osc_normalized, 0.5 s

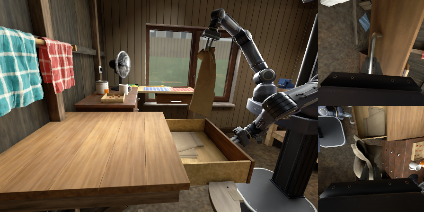R 508 -238 1251, 21 1 -98, 98 1 21, 10. L 431 82 688, 82 1 -57, 57 2 82, 12. Base. Camera 926 845 1156, -8 -96 -28, -100 8 4

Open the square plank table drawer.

[0.000, 0.000, 0.000, 0.000, 0.000, 0.000, 0.90, -0.076, -0.004, 0.000, 0.000, 0.000, 0.000, 0.99, 0.000, 0.000, 0.000]
